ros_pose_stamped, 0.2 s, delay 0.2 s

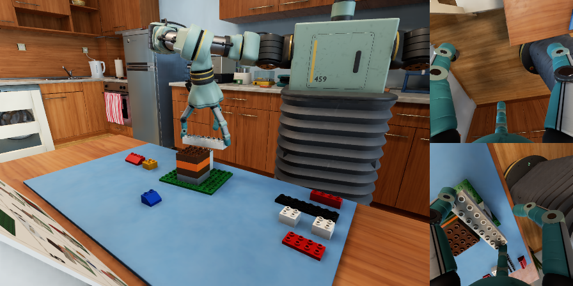R 323 -332 871, -28 4 -96, -35 93 14, 108, tips 0 -80 145, 25 14 144, -65 41 147. L 496 301 1010, 0 0 -100, 0 -100 0, 142, tips 0 82 147, 71 -41 147, -71 -41 147. Base. Camera 945 -98 1050, -90 -32 -31, -34 94 0
right_pose: {position: {x: 0.3231, y: -0.3315, z: 0.8714}, orientation: {x: 0.186, y: -0.972, z: -0.047, w: 0.133}}
right_gripper: {position: 0.1077}
right_thumb: {thumb_x: 0.0000, thumb_y: -0.0804, thumb_z: 0.1451}
right_index: {index_x: 0.0248, index_y: 0.0142, index_z: 0.1440}
right_middle: {middle_x: -0.0647, middle_y: 0.0412, middle_z: 0.1466}
left_pose: {position: {x: 0.4963, y: 0.3006, z: 1.0100}, orientation: {x: 1.000, y: 0.000, z: -0.001, w: 0.000}}
left_gripper: {position: 0.1421}
left_thumb: {thumb_x: 0.0000, thumb_y: 0.0820, thumb_z: 0.1466}
left_index: {index_x: 0.0711, index_y: -0.0411, index_z: 0.1465}
left_middle: {middle_x: -0.0711, middle_y: -0.0410, middle_z: 0.1465}
base: {forward: 0.0000, left: 0.0000, turn_left: 0.000}

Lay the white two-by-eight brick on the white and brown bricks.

right_pose: {position: {x: 0.3235, y: -0.3285, z: 0.8609}, orientation: {x: 0.177, y: -0.973, z: -0.047, w: 0.141}}
right_gripper: {position: 0.0925}
right_thumb: {thumb_x: 0.0010, thumb_y: -0.0580, thumb_z: 0.1497}
right_index: {index_x: 0.0247, index_y: 0.0141, index_z: 0.1441}
right_middle: {middle_x: -0.0440, middle_y: 0.0123, middle_z: 0.1496}
left_pose: {position: {x: 0.4964, y: 0.3005, z: 1.0100}, orientation: {x: 1.000, y: 0.000, z: -0.002, w: 0.000}}
base: {forward: 0.0000, left: 0.0001, turn_left: 0.000}
